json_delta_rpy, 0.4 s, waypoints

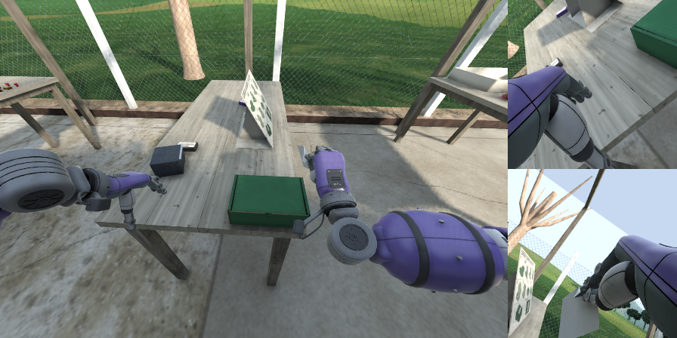R 529 -153 1002, 90 0 -44, 44 0 90, 0, tips 16 43 124, 22 50 126, 5 45 122, -12 48 120. L 436 276 917, -4 1 -100, -98 21 4, 96, tips 15 12 123, 21 -105 125, 4 -106 125, -12 -106 122. Base. Head 0 43. Camera 178 0 1291, 73 0 -68, 0 -100 0

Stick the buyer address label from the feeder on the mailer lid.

{"right": {"position": {"x": -0.4, "y": -0.5, "z": -0.4}, "rotation": {"roll": 0.1, "pitch": 0.2, "yaw": -0.4}, "thumb": {"thumb_x": 4.2, "thumb_y": 17.5, "thumb_z": -7.3}, "index": {"index_x": -3.7, "index_y": -17.5, "index_z": -7.9}, "middle": {"middle_x": 0.1, "middle_y": -0.4, "middle_z": -1.0}, "ring": {"ring_x": 0.0, "ring_y": 0.1, "ring_z": 0.0}}, "left": {"position": {"x": 0.0, "y": 0.6, "z": 0.1}, "rotation": {"roll": 0.0, "pitch": -0.1, "yaw": -0.8}, "thumb": {"thumb_x": 0.0, "thumb_y": 0.1, "thumb_z": 0.0}, "index": {"index_x": 0.4, "index_y": -2.3, "index_z": -1.3}, "middle": {"middle_x": 0.0, "middle_y": -0.2, "middle_z": 0.0}}, "base": {"forward": 3.7, "left": 21.1, "turn_left": -2.1}, "head": {"pan": -0.8, "tilt": 0.0}}
